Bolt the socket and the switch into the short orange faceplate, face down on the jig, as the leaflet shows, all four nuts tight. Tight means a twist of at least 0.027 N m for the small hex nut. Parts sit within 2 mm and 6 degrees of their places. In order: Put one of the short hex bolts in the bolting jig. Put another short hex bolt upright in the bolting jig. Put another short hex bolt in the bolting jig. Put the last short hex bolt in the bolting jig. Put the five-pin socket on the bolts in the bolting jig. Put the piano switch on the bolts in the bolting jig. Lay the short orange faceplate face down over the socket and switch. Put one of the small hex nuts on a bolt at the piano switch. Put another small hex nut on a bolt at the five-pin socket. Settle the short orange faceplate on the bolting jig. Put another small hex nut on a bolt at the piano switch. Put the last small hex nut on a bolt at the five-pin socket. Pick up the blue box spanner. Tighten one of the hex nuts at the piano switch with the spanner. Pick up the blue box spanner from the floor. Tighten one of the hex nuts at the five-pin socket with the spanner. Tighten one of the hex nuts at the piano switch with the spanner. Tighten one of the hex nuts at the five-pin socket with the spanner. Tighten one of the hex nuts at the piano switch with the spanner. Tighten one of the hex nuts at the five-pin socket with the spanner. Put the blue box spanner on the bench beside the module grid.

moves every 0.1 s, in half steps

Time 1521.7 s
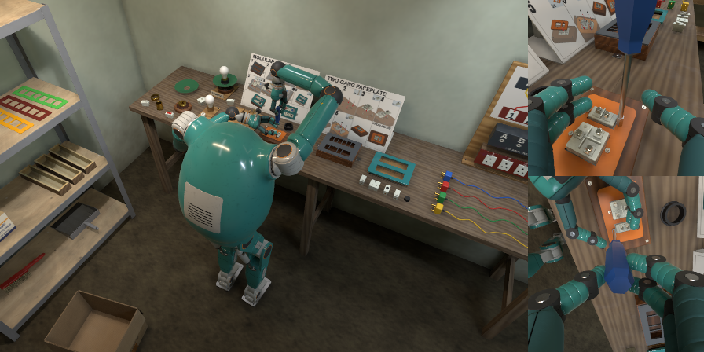C548 R517786619502600502564497577012t500486644i512517646m488511646e567726564 L513817624593534489489500401048t500534645i512469647m488469647e395823602

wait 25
Ri500482493
hold
hold
hold
hold
hold
hold
hold
R501498499500498500500
R501492499500494500500
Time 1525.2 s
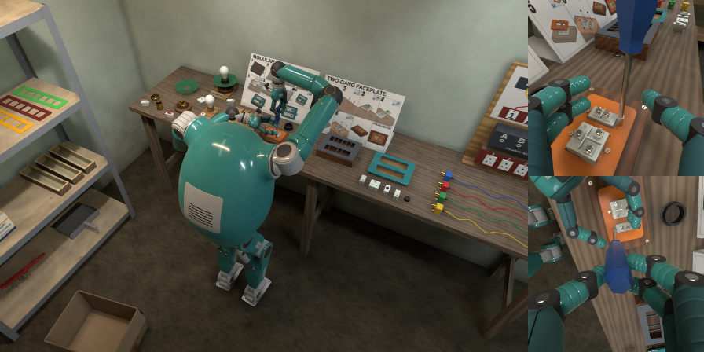C548 R517786619502600502563497578012t500485645i512517646m488511646e567726564 L513817624593534489489500401050t500534645i512467647m488467646e395824602

R500486500
R500480500500494500500
R500478500500476500500
R503480503500450500500
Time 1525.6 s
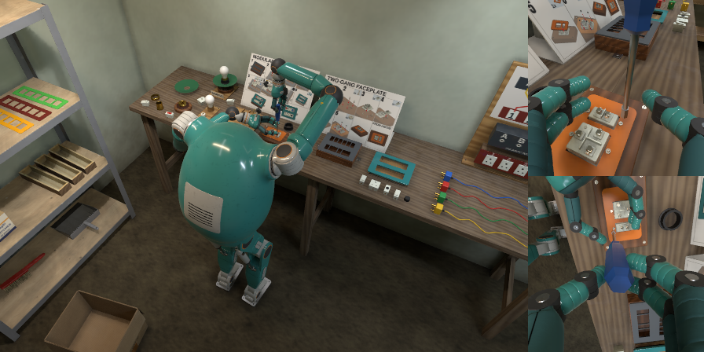C548 R517782619502600502551497586012t500486645i512517646m488511646e567725563 L513817624593534489489500401050t500534645i512467647m488467646e395823602

R504488507500424500500
R506494511500406500500 L501500501
R505496513501398499500e503512503 L503500503
R502496513501394499500e502512504 L504500504
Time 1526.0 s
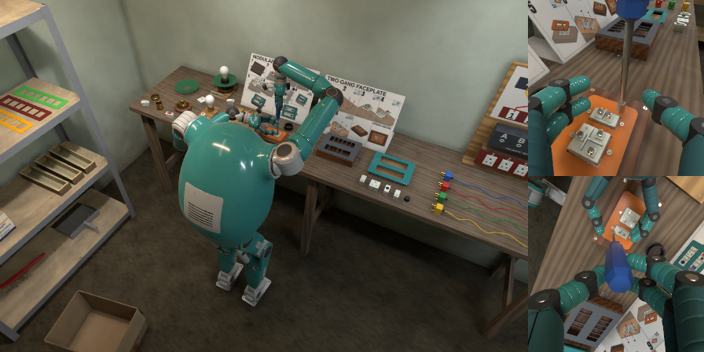C548 R518780621500600503483497598012t500486645i512517646m488511646e568728564 L513817625593534489489500401050t500534645i512467647m488467646e395823602

R500494514503394500500e500512506 L504500504
R502496516501396499500 L504500507
R503492517503396497500 L506500508
R502494516503396497500 L506502508
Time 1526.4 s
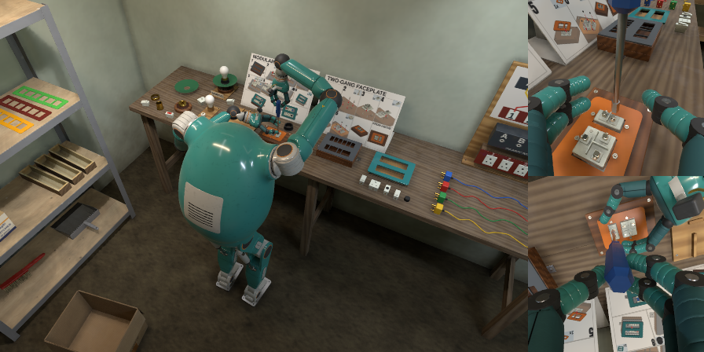C548 R518779625497600504418495557012t500486645i512517646m488511646e568731565 L514817626593534489489500401050t500534645i512467647m488467646e396823603

R502496516504394498500e495512509 L507500510
R502498516501394499500e492510509 L507500510
R500498514501396499500e490510510 L507500507
R502500513503396497500e490512510 L507500507
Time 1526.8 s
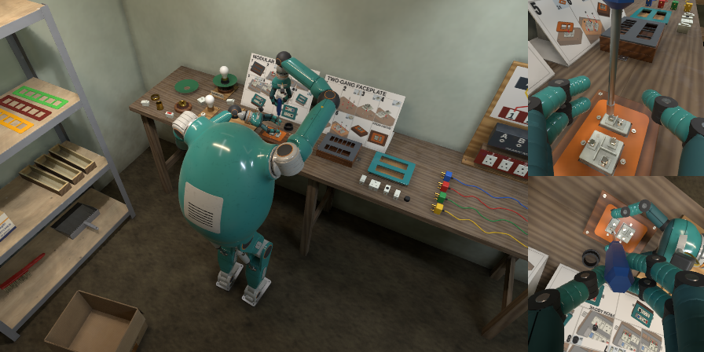C548 R519778628495600502402495482012t500486645i512517646m488511646e566734567 L516817628593534489489500401050t500534645i512467647m488467646e398823605

R502502513503394497500e490510507 L507500510
R502502510503394497500 L507500510
R503506508501396499500 L506502508
R502506507501394499500 L504500507
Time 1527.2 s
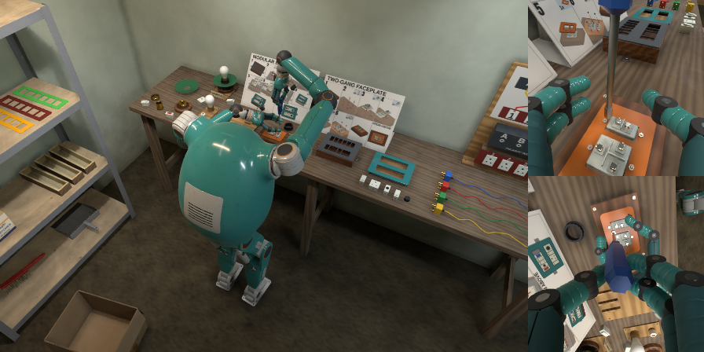C548 R519779630494600500443496418012t500486645i512517646m488511646e564737569 L517817630593534489489500401050t500534645i512467647m488467646e400823606

R502504504503394497500 L504500504
R503504503503396497500e496506504 L504500504
R503502500501396499500
R503502497501404499500 L500500503
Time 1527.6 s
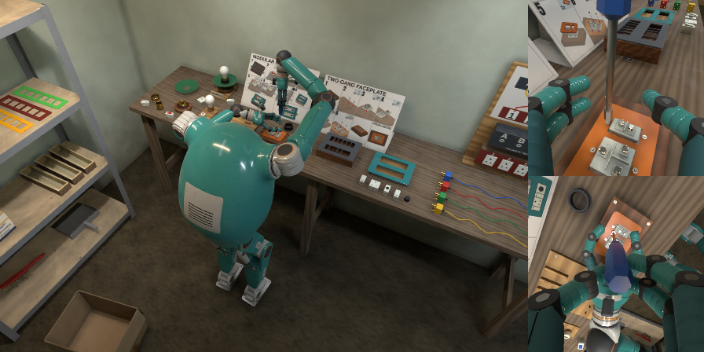C548 R520780630496600498518498402012t500486645i512517646m488511646e563739571 L518817631593534489489500401050t500534645i512467647m488467646e401823606

R501500499503440500500 L500498503
R501500499500478500500
R500500500500496500500
hold
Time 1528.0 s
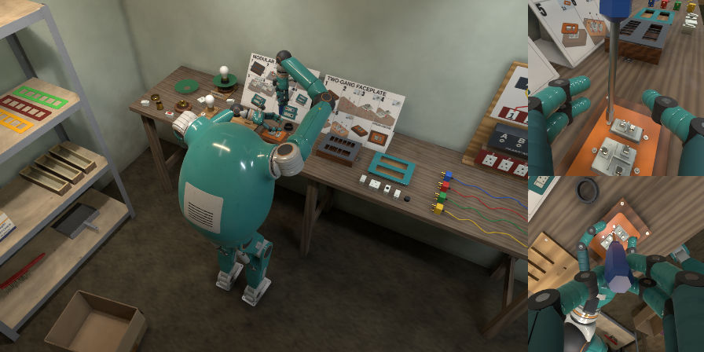C548 R520780630496600498535499406012t500486645i512517646m488511646e563740571 L518817631593534489489500401050t500534645i512467647m488467646e401823607

R500500500
hold
Re499492499
R503506503499498499500
R504514504498496496500
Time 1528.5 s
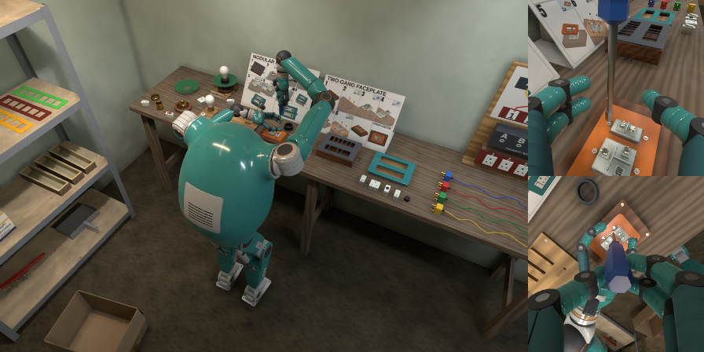C548 R520780630497600497536499407012t500486645i512517646m488511646e562739571 L518817631593534489489500401050t500534645i512467647m488467646e401822606

R503520503
R503514503
R501510501
R500508500
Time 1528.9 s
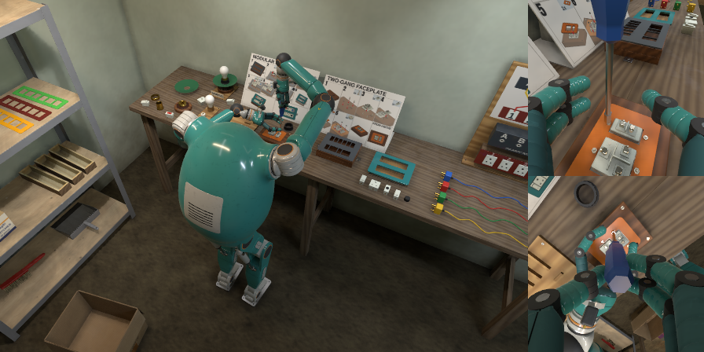C548 R521784631498600497537498407012t500486645i512517646m488511646e562741571 L518817631593534489489500401050t500534645i512467647m488467646e401822606

Ri500481492m500491496
hold
hold
R501504499
R501506499
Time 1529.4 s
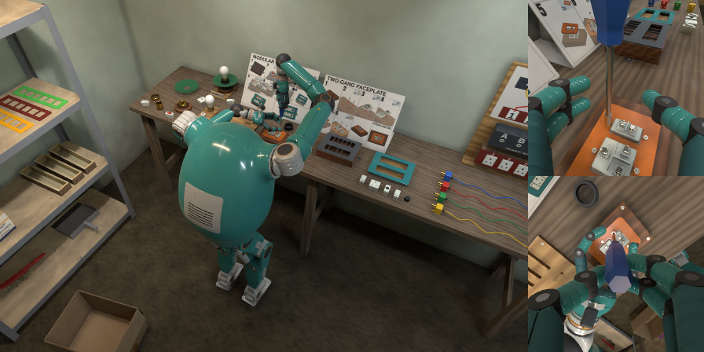C548 R521785630498600497537498407012t500485645i512517646m488511646e562741571 L518817631593534489489500401050t500534645i512467647m488467646e401822606

R500506500
R500504500499506499500
R499502501497540500500
R500502503499576501500
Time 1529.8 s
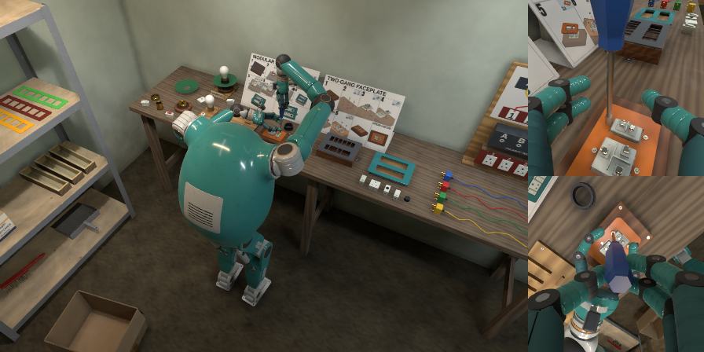C548 R521785630498600496525497403012t500486645i512517646m488511646e562742572 L518817631593534489489500401050t500534645i512467647m488467646e401822606

R502502504499592501500e506496497
R503500503499596501500
R503498503497598503500
R503498503499590501500
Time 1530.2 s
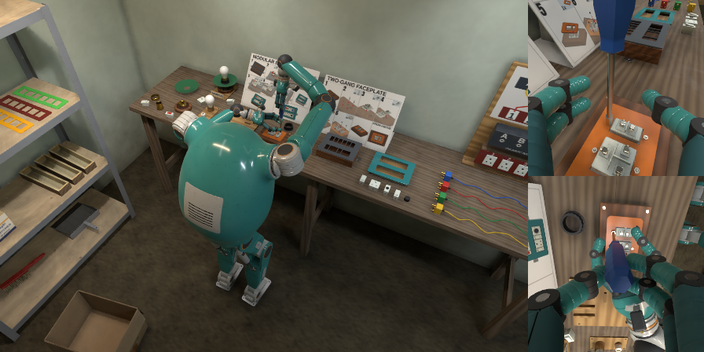C548 R521786631495600497456495411012t500485645i512517646m488511646e564741571 L518817631593534489489500401050t500534645i512467647m488467646e401823607

R501500501499556501500e504494496
hold
hold
R500500500500500500500
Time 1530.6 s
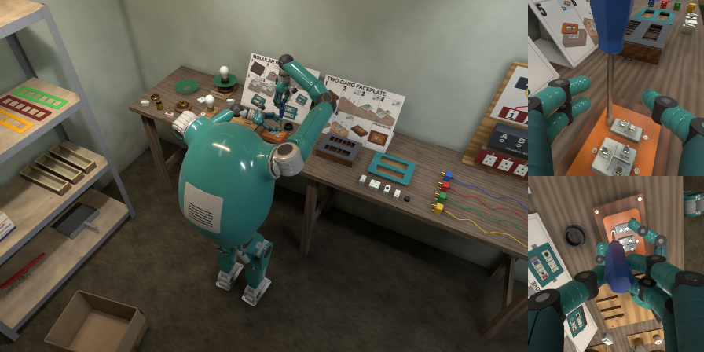C548 R521786631494600498435494424012t500485645i512517646m488511646e564741570 L518817631593534489489500401050t500534645i512467647m488467646e401823607

hold
hold
R500502500500502500500
R500504500
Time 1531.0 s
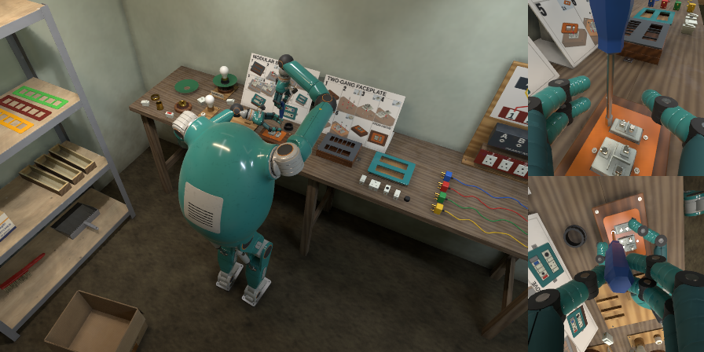C548 R521786631494600498434495425012t500485645i512517646m488511646e564741570 L518817631593534489489500401050t500534645i512467647m488467646e401823607

R500504500500502500500
hold
hold
Lt500495500i500506499m500505500
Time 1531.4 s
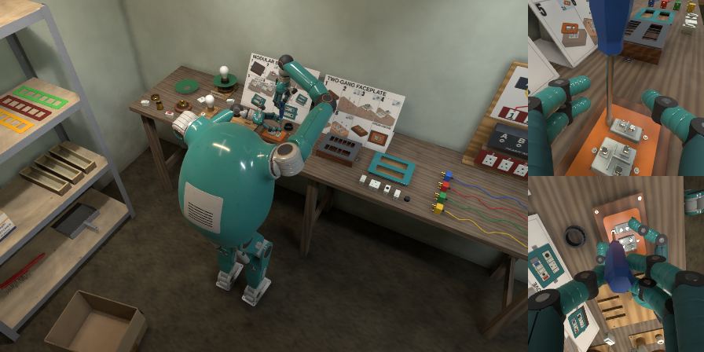C548 R521786632494600498434495425012t500486645i512517646m488511646e564741570 L518817631593534489489500401050t500534645i512467647m488467646e401823607

hold
Lt500495500
Lt500495500i500505500m500505500
Lt500495500m500505500
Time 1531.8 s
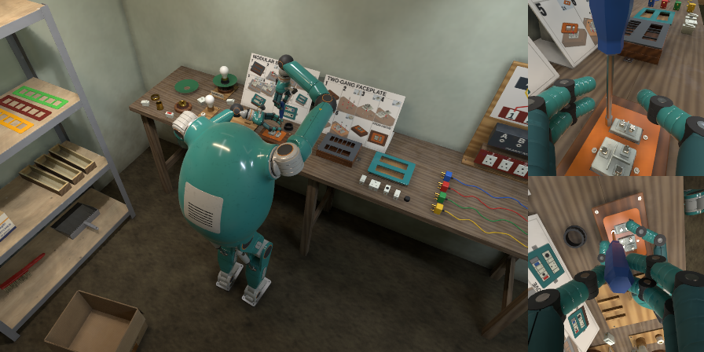C548 R521786632494600498434495425012t500486645i512517646m488511646e564741570 L518817631593534489489500401040t500530646i512473646m488471646e401823607

Lt500495500i500504500m500505500
Lt500495500i500504500m500505500
Lt500495500i500504500m500505500
Lt500495500i500504500m500505500
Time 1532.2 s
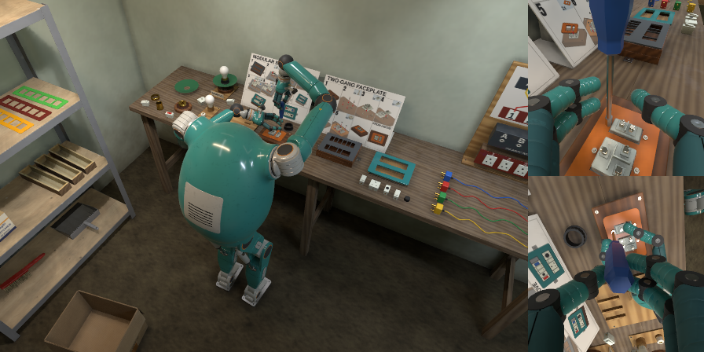C548 R521786632494600498434495425012t500486645i512517646m488511646e564741570 L518817631593534489489500401029t500523645i512477646m488477646e401823607

Lt500495500i500504500m500505500
Lt500495500i500504500m500505500
Lt500495500i500504500m500505500
Lt500495500i500504500m500505500
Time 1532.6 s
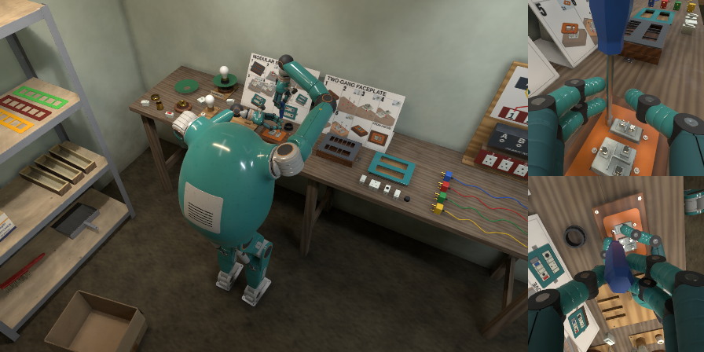C548 R521786632494600498434495425012t500486645i512517646m488511646e564741570 L518817631593534489489500401018t500517645i512482646m488483646e401823607

Lt500495500i500504500m500505500
Lt500495500i500504500m500500499
Lt500495500i500505500m500499500
Lt500495500i500499500
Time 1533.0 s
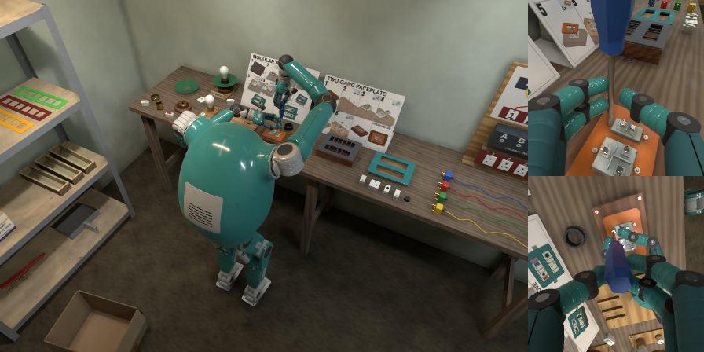C548 R521786632494600498434495425012t500486645i512517646m488511646e564741570 L518817631593534489489500401009t500511645i512485647m488485646e401823607

Lt500495500i500499500
Lt500499499i500503499m500501499
Lt500497498i500506498m500504498
Lt500496497i500507498m500505498
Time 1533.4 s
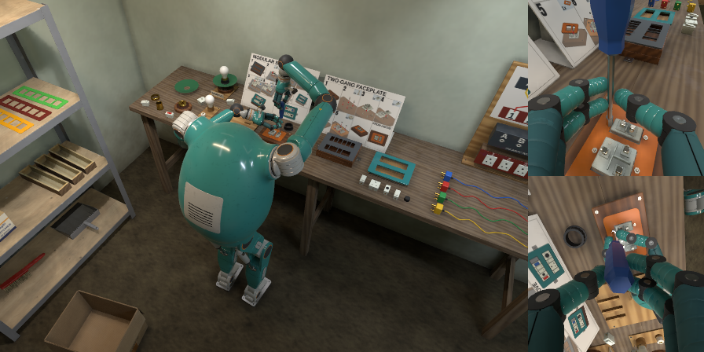C548 R521786631494600498434495425012t500486645i512517646m488511646e564741570 L518817631593534489489500401004t500506644i512486647m488486646e401823607

Rm500492497
Li500506498
hold
hold
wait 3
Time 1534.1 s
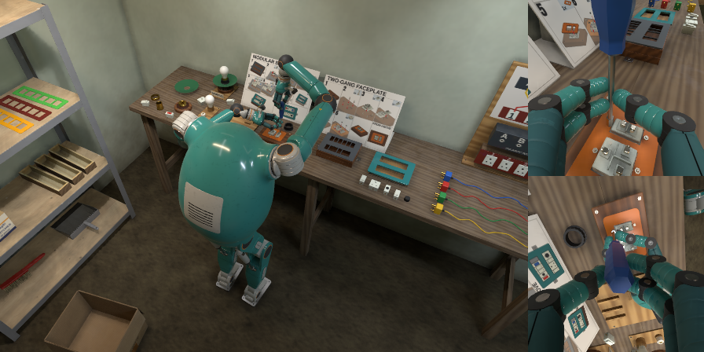C548 R521786631494600498434495425012t500486644i512517646m488511646e564741570 L518817631593534489489500401001t500505643i512486646m488487645e401823607

L498500493
L498500490
L498500490t500499500m500504499
L500500492m500504499
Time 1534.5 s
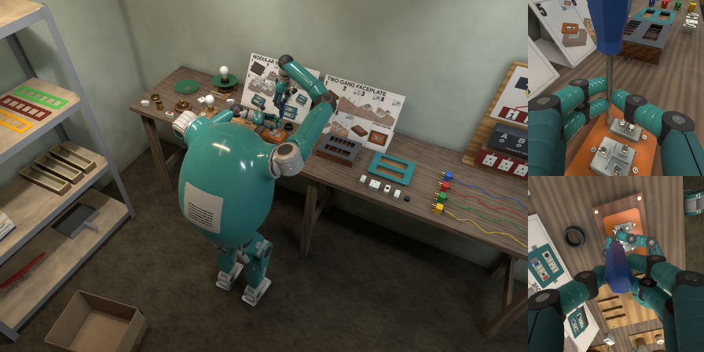C548 R521786631494600498434494425012t500486644i512517646m488511646e564741570 L518817631593534490489500401002t500504643i512485647m488485646e400823606

hold
hold
R503502500500522500500
R503502500500542500500
R501502501500532500500
